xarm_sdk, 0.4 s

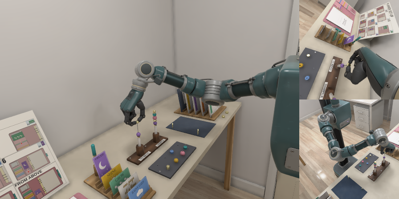R 577 -15 147, -2 -17 -99, 24 96 -17, 2, tips 18 34 107, 19 57 107, 7 45 63, -10 43 56, -22 41 51. Base. Camera 91 488 480, 60 -74 -32, -79 -61 -8
arm.set_servo_cartesian([576.6, -15.3, 147.0, -170.2, 1.0, 166.0])
arm.set_gripper_position(22)
arm.move_thumb(18.1, 33.6, 106.5)
arm.move_index(18.6, 57.3, 107.2)
arm.move_middle(6.7, 44.9, 62.7)
arm.move_ring(-10.1, 42.6, 55.6)
arm.move_little(-21.9, 41.4, 50.7)
base.move(0.0, 0.0, 0.0)

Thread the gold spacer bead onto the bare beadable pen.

arm.set_servo_cartesian([576.3, -15.4, 129.7, -170.1, 1.0, 166.0])
arm.set_gripper_position(0)
arm.move_thumb(19.4, 44.7, 100.5)
arm.move_index(20.2, 47.3, 102.0)
arm.move_ring(-10.3, 42.9, 55.2)
arm.move_little(-21.2, 40.7, 51.4)
base.move(-0.1, 0.1, 0.0)
